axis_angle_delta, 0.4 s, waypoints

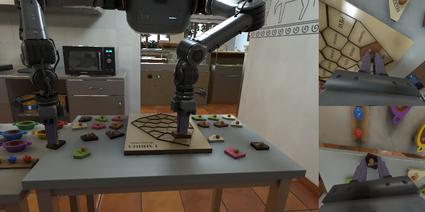R 451 -400 33, 0 0 -100, -95 -31 0, 33. L 434 62 50, 0 0 -100, 96 28 0, 14. Base. Camera 1106 -99 349, -95 10 -29, 10 99 3

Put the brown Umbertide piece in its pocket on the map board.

right position: 0.0 0.0 -0.6; rotation: 0.04 -0.91 0.42 0.1; gripper: 1.3
left position: 0.0 0.0 -0.2; rotation: -0.88 -0.40 -0.25 0.2; gripper: 3.3
base: 0.0 0.0 0.0
